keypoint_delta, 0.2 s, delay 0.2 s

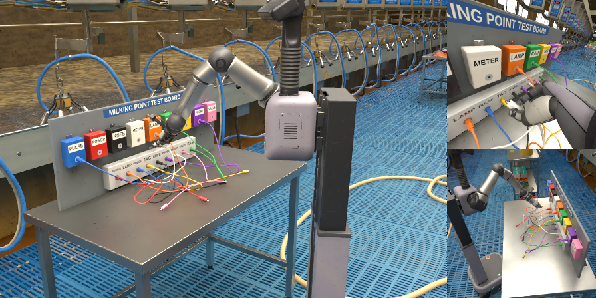R -271 529 1763, -60 78 15, 24 -1 97, 2, tips 16 30 105, 13 50 105, 6 38 53, -9 37 47. Base. Camera 1530, 0 30 95, 100 0 0

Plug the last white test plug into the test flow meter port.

R431495519525503561537503546t501525489i505476488m500500500r500500500 B500500500
